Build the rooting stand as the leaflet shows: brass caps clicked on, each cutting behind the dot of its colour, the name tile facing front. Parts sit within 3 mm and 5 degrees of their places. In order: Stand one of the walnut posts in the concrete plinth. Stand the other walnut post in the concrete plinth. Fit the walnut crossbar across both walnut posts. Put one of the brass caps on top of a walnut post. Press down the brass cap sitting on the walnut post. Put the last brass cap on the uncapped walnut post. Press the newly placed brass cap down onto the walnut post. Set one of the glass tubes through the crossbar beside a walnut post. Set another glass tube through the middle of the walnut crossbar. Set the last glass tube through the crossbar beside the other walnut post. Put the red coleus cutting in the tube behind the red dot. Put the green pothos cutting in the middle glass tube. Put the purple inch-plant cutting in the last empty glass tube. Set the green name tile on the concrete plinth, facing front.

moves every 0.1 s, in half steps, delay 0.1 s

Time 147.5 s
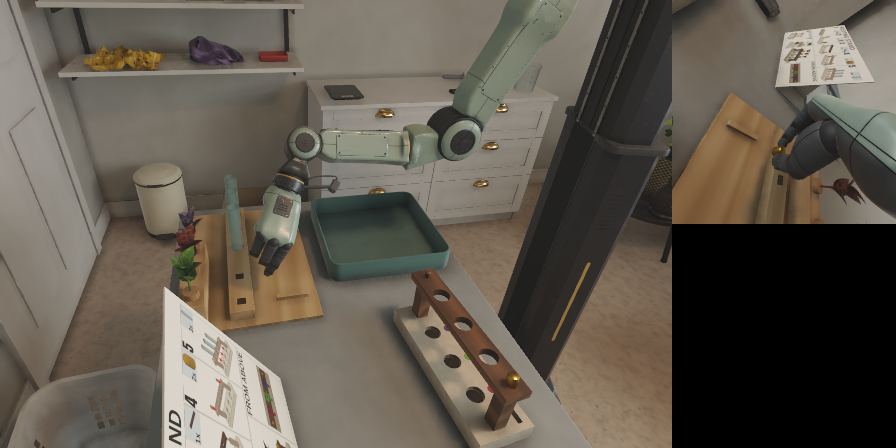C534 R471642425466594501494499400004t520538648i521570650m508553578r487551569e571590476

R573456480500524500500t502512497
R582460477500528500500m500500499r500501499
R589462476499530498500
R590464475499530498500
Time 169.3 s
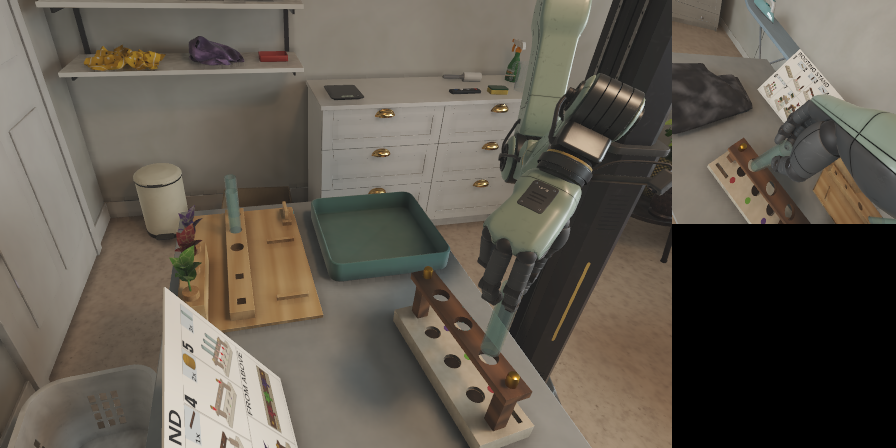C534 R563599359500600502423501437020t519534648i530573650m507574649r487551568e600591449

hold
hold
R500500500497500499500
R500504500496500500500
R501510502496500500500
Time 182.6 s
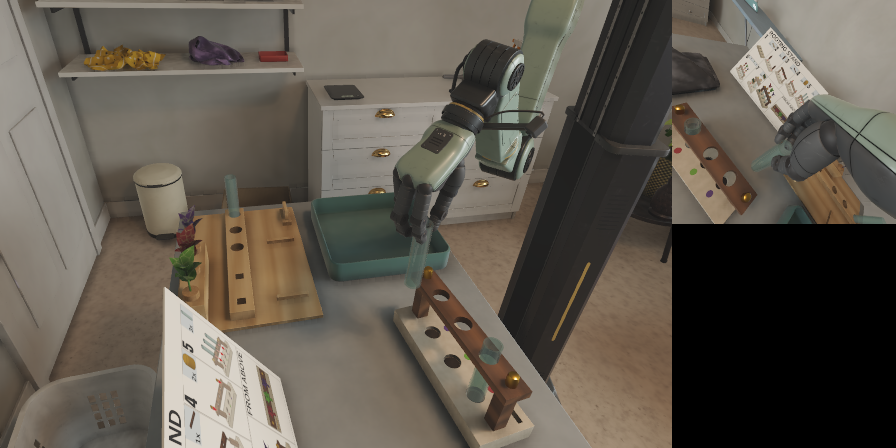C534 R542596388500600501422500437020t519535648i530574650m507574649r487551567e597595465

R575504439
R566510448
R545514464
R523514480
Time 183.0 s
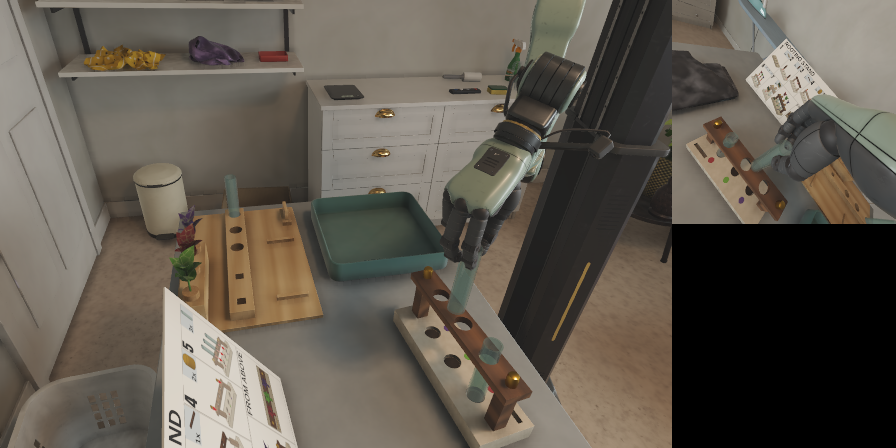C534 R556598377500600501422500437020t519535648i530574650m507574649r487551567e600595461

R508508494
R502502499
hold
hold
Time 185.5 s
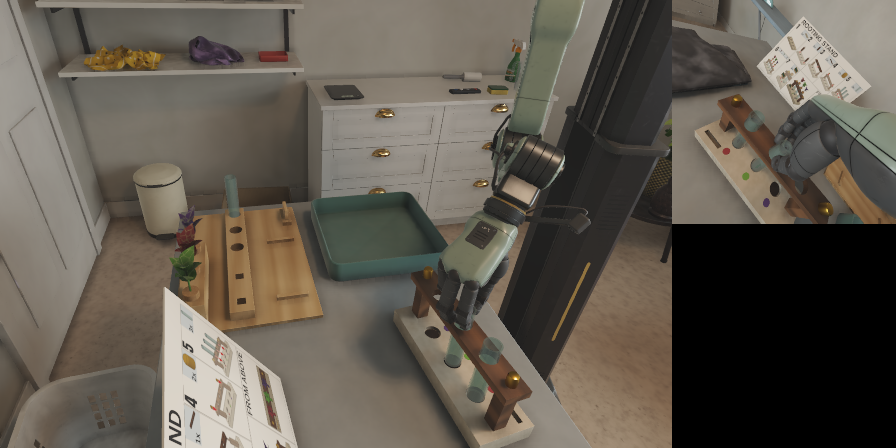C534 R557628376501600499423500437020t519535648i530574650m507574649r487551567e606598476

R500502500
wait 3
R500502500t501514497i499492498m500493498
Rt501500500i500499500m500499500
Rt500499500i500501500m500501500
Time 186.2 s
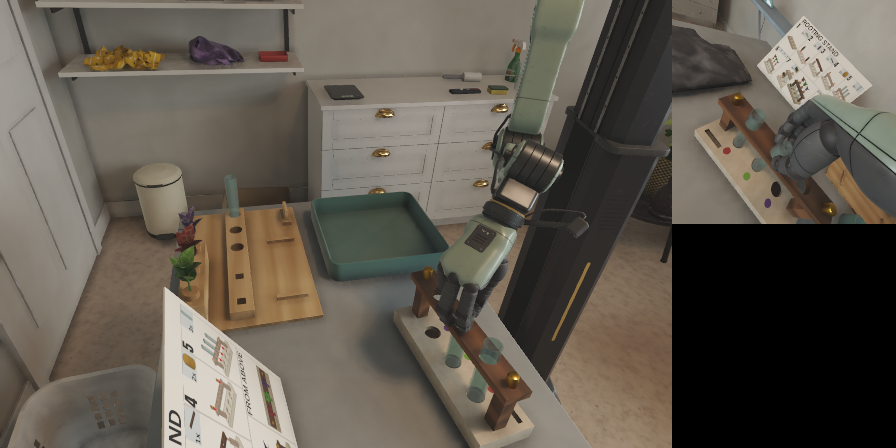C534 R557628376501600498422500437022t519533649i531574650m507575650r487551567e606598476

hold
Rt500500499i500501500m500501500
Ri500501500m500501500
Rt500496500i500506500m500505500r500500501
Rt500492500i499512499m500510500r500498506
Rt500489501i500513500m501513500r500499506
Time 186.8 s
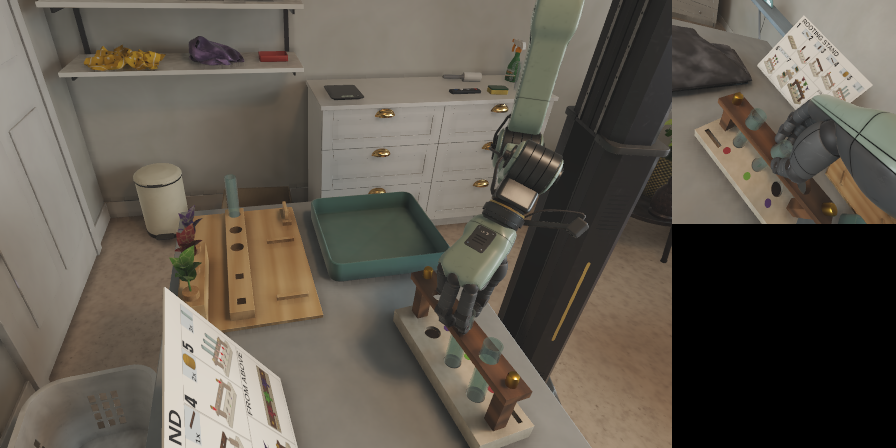C534 R558628376501600498423500437029t519531648i531579650m507579650r487551568e606598476

Rt500489500i500512500m501512500r500499507
Rt500490500i500510500m501511500r500499507
Rt500492500i500508500m500508500
Rt500495500
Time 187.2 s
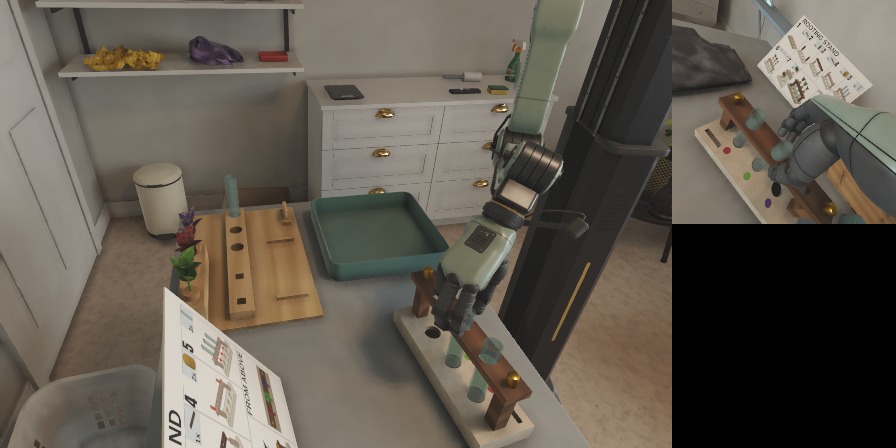C534 R557628376501600498423500437057t519518649i530594650m508594650r487548577e606598476

hold
Rm500501500r500500501
hold
R500494500
R500486500
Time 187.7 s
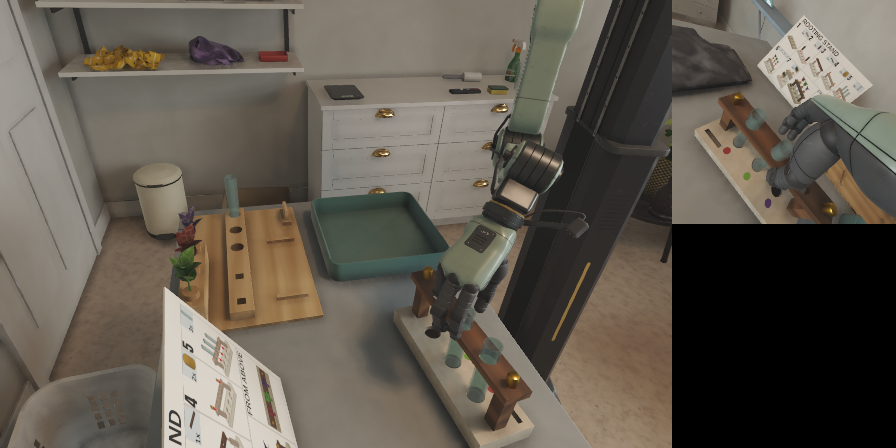C534 R557627376501600498423500437064t519514649i531597650m508598650r487548580e606598476

R500478500
R500470500
R492470506
R479482521
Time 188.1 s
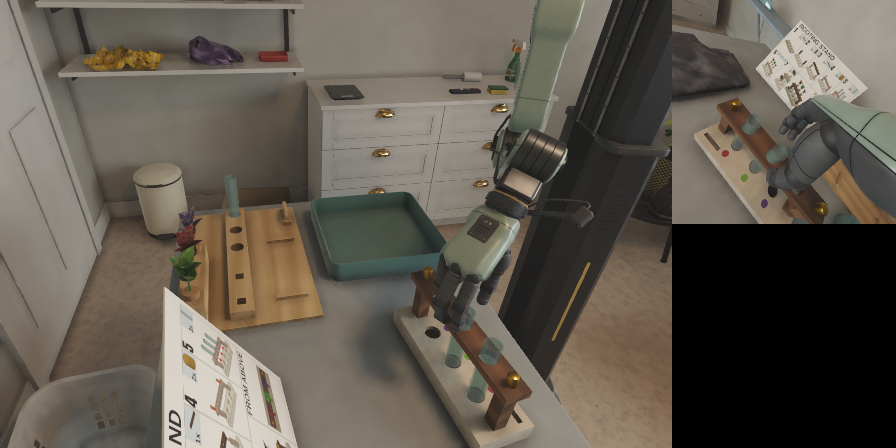C534 R557622376501600498423499437064t519514649i531597650m508598650r487548580e605597475

R460490540
R438492560
R424492568
R424494571
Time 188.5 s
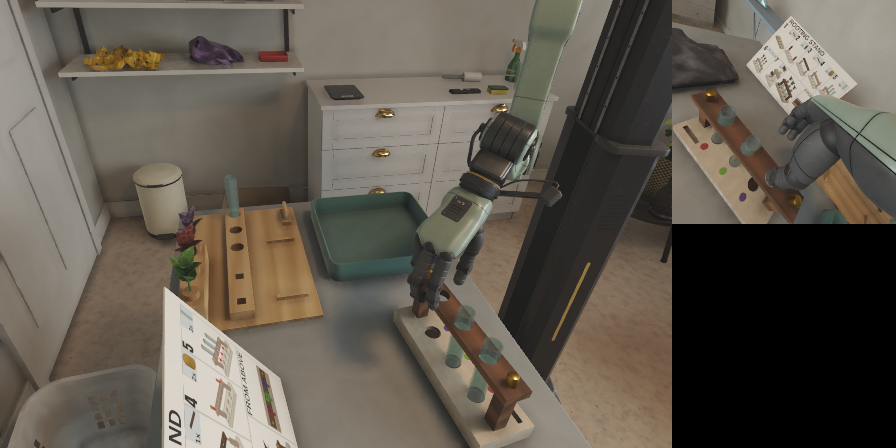C534 R544620388501600498423500437064t519514649i531597650m508598650r487548580e605598479

R424494571
R424494571
R425496570501504502500
R425496570503508501500
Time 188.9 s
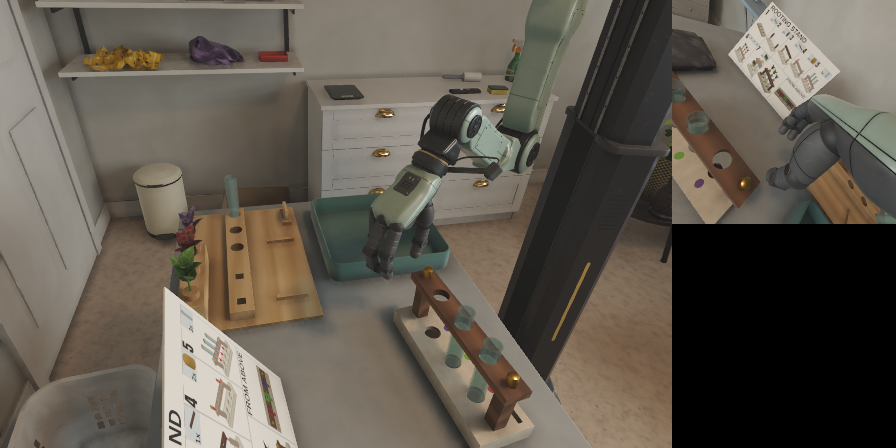C534 R525619407501600498422500438064t519514649i531597650m508598650r487548580e605598482

R424496571503510501500
R424498571501510502500
R424498571501510502500
R424498571503510501500
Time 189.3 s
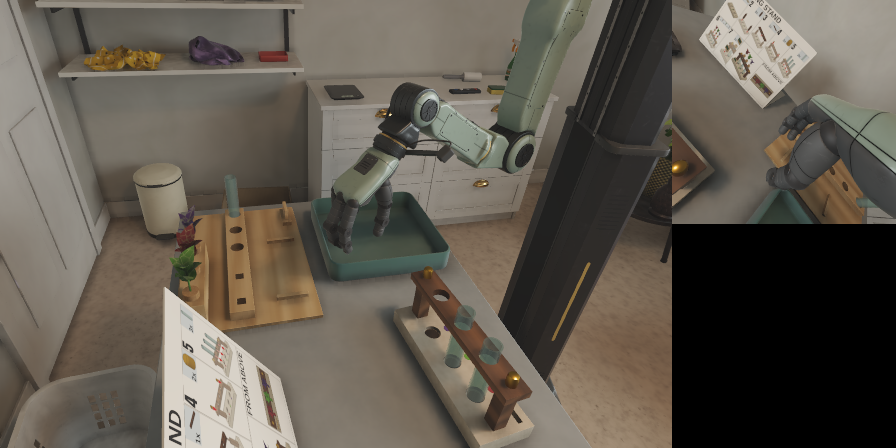C534 R510618421501600498418500443064t519514649i531597650m508598650r487548580e600598481

R424498571503512501500
R424498571501512502500
R424498571501512502500
R425498570503512501500
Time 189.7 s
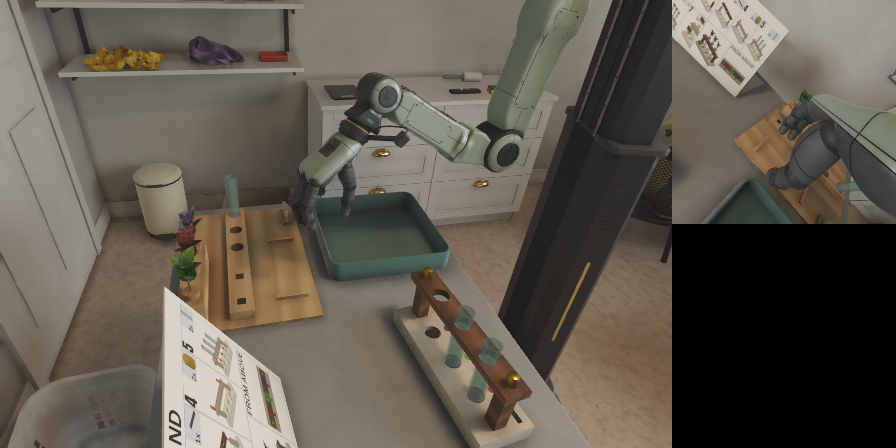C534 R491618440501600498413500452064t519514649i531597650m508598650r487548580e591596481

R424498571503512501500
R424500571503514501500
R424500571502514504500
R424500568502512504500
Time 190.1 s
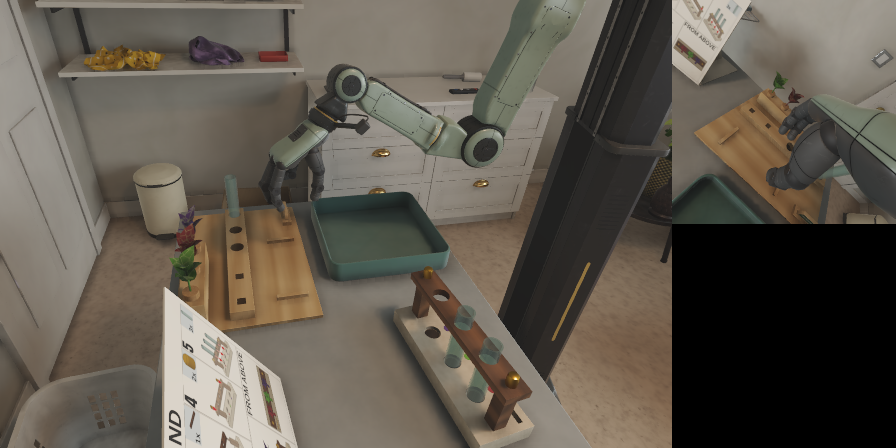C534 R476618454501600499409500459064t519514649i531597650m508598650r487548580e580594482

R425500570503512501500
R424502571503512501500
R423502569501512502500
R424504568501510502500
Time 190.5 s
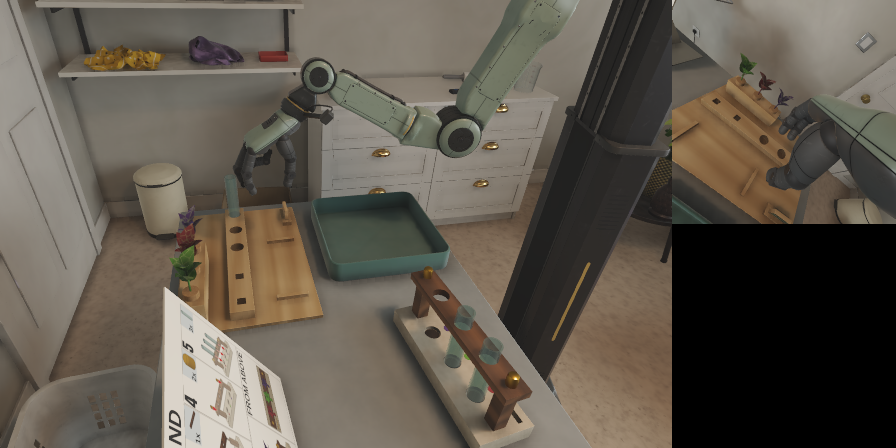C534 R457618472501600499405501468064t519514649i531597650m508598650r487548580e567589486

R425504570501510502500
R425506570501510502500
R426510568502508504500
R431514563502508504500
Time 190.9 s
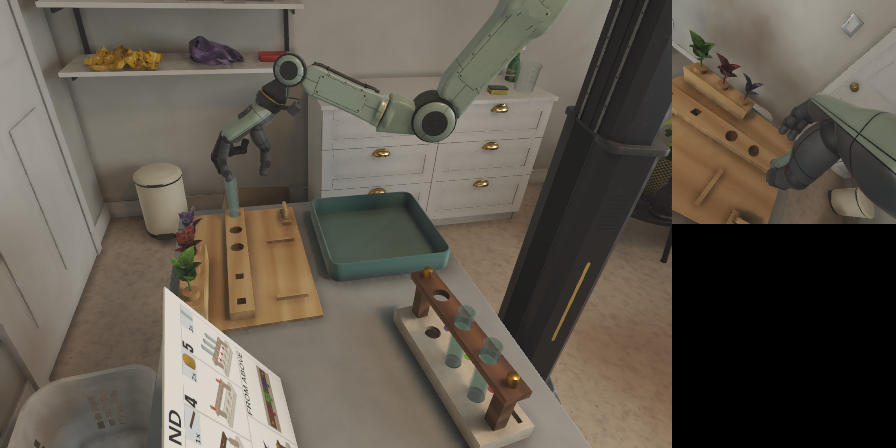C534 R443620486501600499403500474064t519514649i531597650m508598650r487548580e554582491

R446516549
R467516528501502502500
R486514512
hold
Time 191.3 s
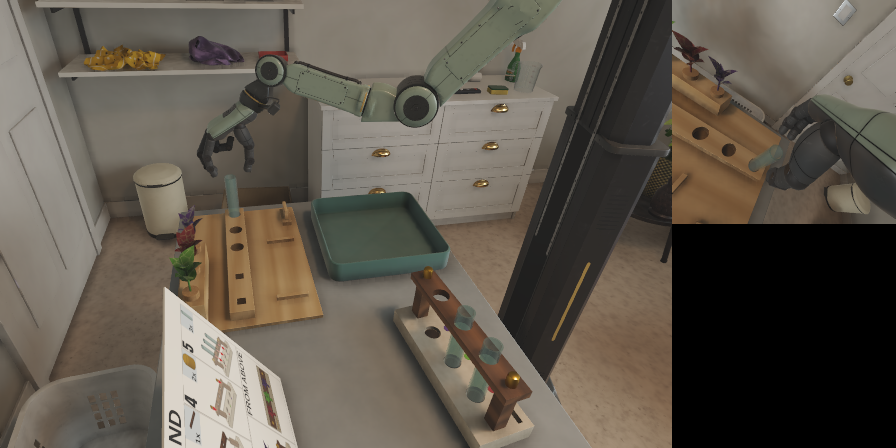C534 R434624494500600500403500476064t519514649i531597650m508598650r487548580e547576495

hold
hold
hold
hold
R500508500t500504500i500497500m500497500
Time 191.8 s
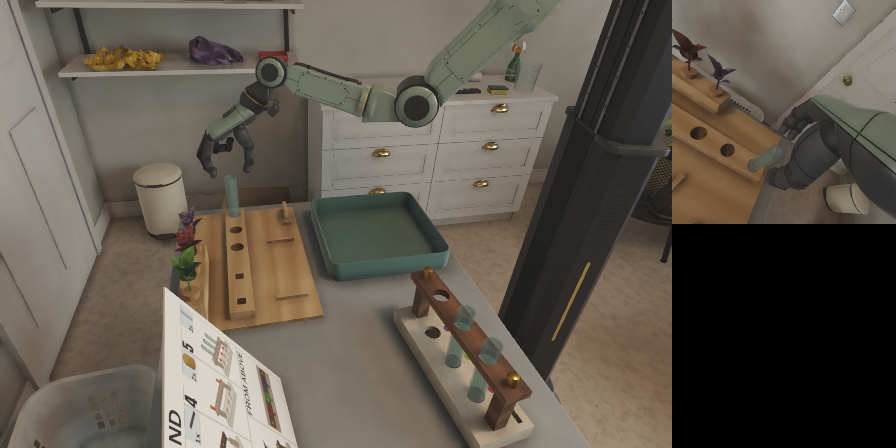C534 R435624494500600500403500476064t519514649i531597650m508598650r487548580e547577495

R499518498t500506500i500495500m500495500
R499526498i500495500
R500530500t500504500i500495500m500495500
R500526500t500504500i500495500m500495500
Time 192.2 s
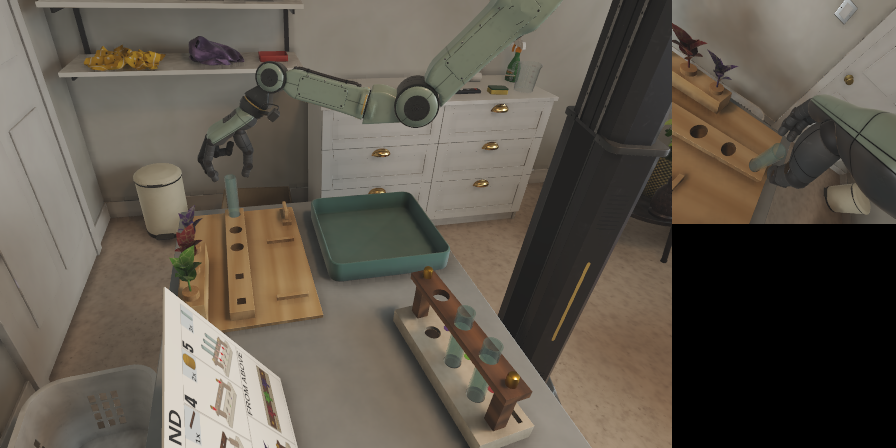C534 R434628494500600500403500476054t519519649i531593650m508593650r487548580e548577495

R500516500i500495500m500495500
R500506500t500504500i500495500m500495500
Rt500504500i500495500m500495500
Rt500504500i500495500m500495500
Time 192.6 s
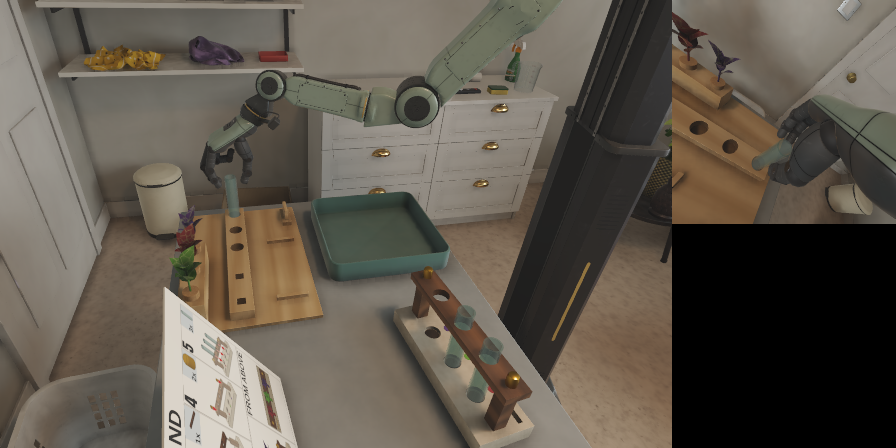C534 R434631494500600500403500476044t519523649i531586650m508587650r487548580e548577495

Rt500504500i500495500m500495500
Rt500504500i500495500m500495500
Rt500504500i500495500m500495500
Rt500504500i500494500m500495500
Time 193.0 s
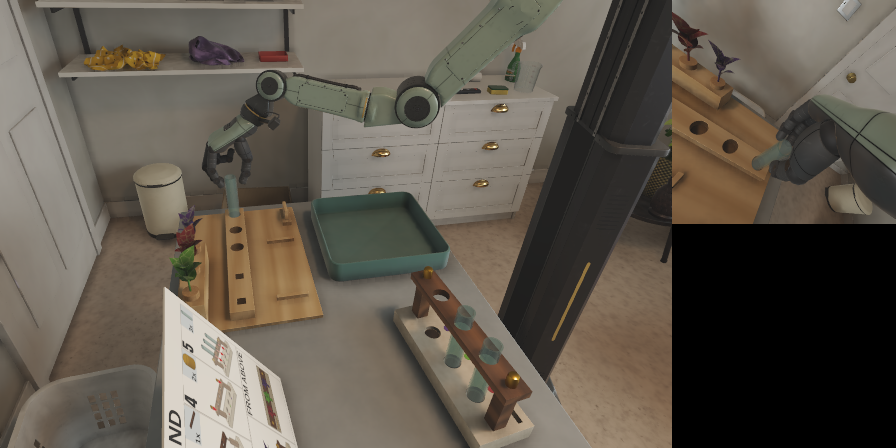C534 R434631494500600500403500476032t520529649i531579650m508580650r487548580e548577495

Rt500505500i500494500m500495500
Rt500505500i500494500m500495500
Rt500501500i500499500m500495500
Rm500495500
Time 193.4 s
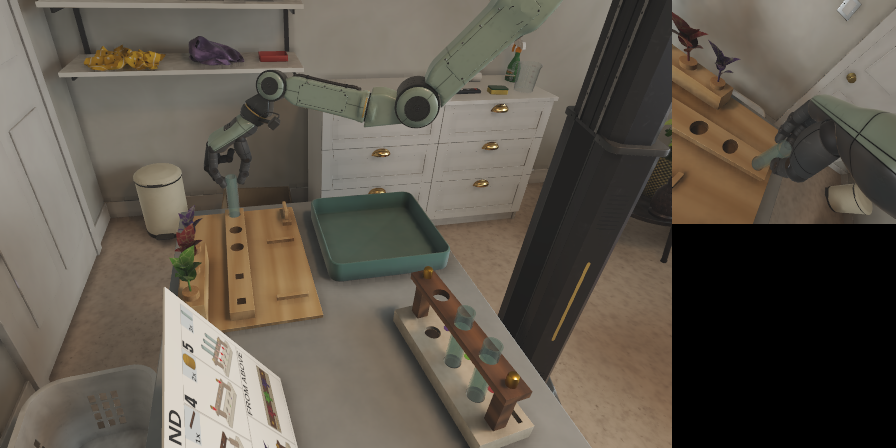C534 R434631494500600500403500476024t519532649i531575651m508575650r487548580e548577495

Rt500507499i499495499m500498499
Rt501517496i499491497m500495497r500500497
R502490499t501516496i499492498m500496497r500500496
R502476499t502517495i499491497m500494497
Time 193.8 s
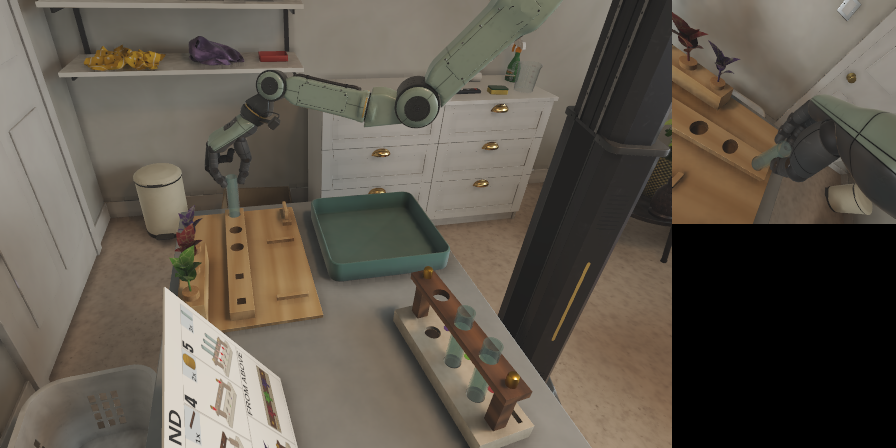C534 R434631494500600500403500476022t519533649i531574650m508573650r487548578e548577495

R500466500t502519495i498490497m500493497r500500496
R502460499t502520494i498489496m499492496
R514450488500498500500t502522494i498487496m499490496r500500497
R530442474502494499500t503525492i498486495m499489495r500501497
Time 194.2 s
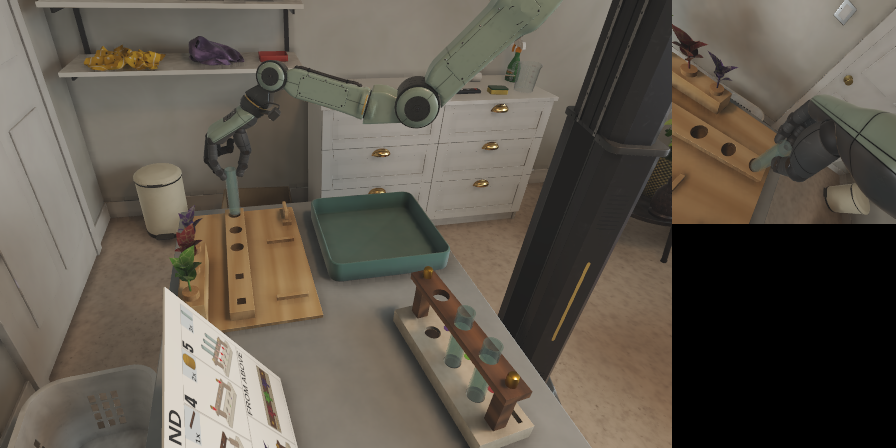C534 R435623493499600500403499476021t519534648i531574650m508573649r487548574e549578494

R549444458502492499500t503528491i497485495m500488495r500501497
R566450443499492498500i497485495m500489495r500501497
R574458437499490498500r500501497
R576464436499488498500
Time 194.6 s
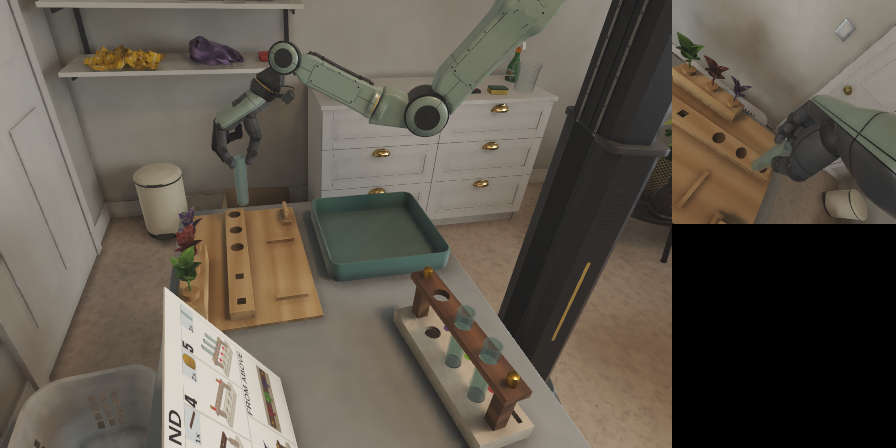C534 R449610481499600501405499470020t519534648i531574650m508573649r487550570e557584490

R577468435500488496500
R577470435500488496500r500502499
R578472432499486498500
R580476432499486498500
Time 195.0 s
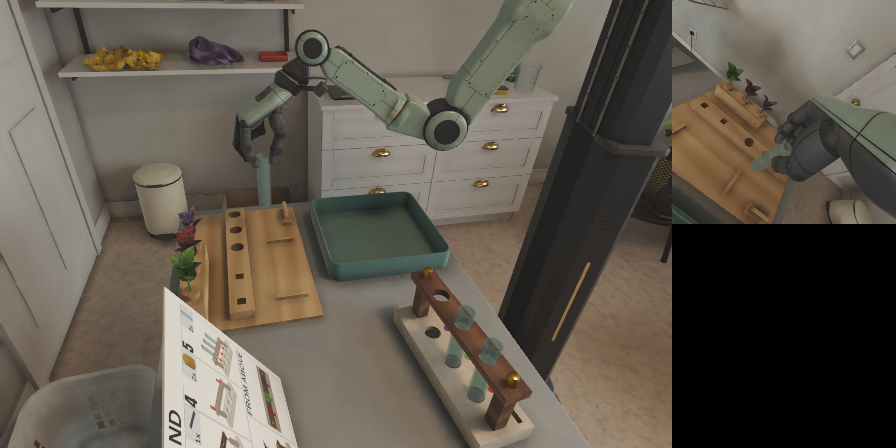C534 R464604468499600501407500462020t519534648i531574650m508573649r487551568e567589485

R580478432498488496500
R578478432500488496500
R578480432501486497500
R578482432499486498500
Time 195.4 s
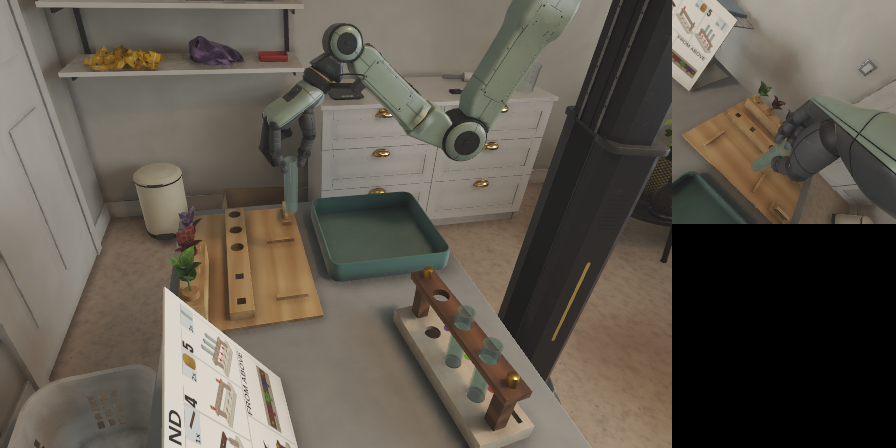C534 R481598453500600501412500453020t519534648i531574650m508573649r487552568e576592481

R581482433499486498500
R581482433499488498500
R580486432498488496500
R579486430498488496500
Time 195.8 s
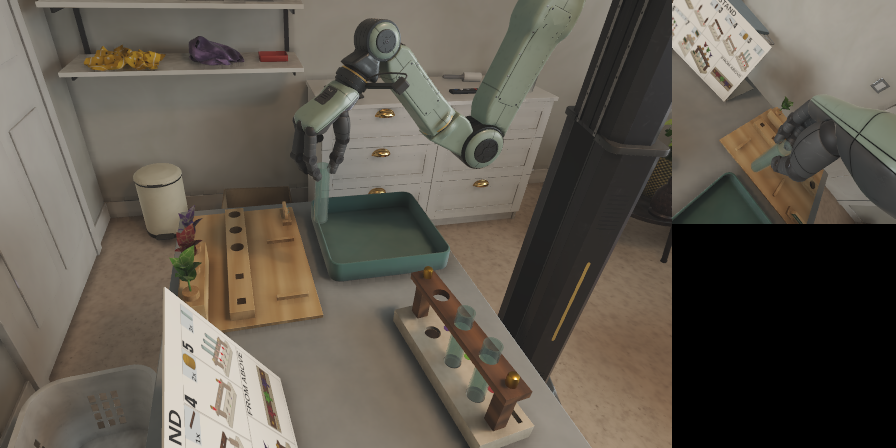C534 R499594438499600501416500445020t519534648i531574650m508573649r487552568e584595477

R580488432501488497500
R582490431501490497500
R582492431499492498500
R580492432499494498500
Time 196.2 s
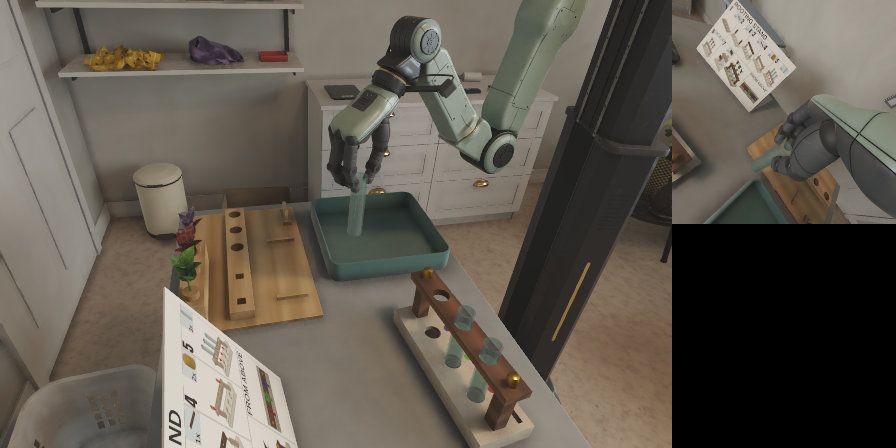C534 R519592421500600502421501438020t519534648i531574650m508573649r487552568e591596474

R580494432499496498500
R580498432
R581504433
R581508433
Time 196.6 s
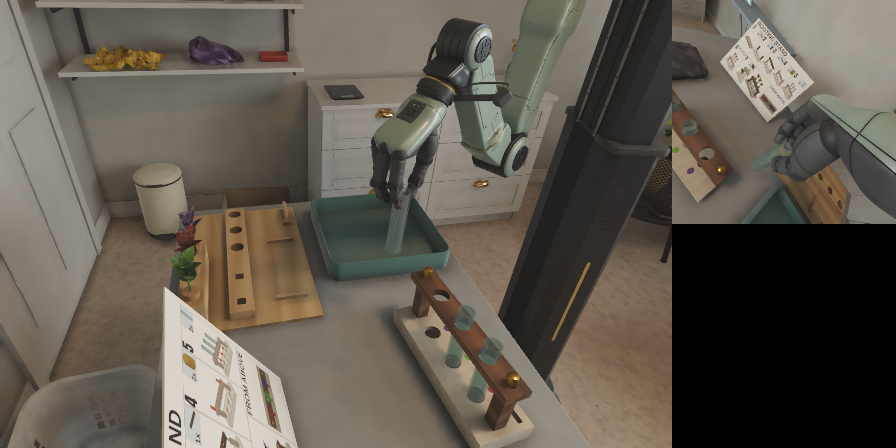C534 R535591407500600502422501437020t519534648i531574650m508573649r487552568e596596471

R574518437
R563526447
R540530467
R518526487t504527491i497484494m499489496
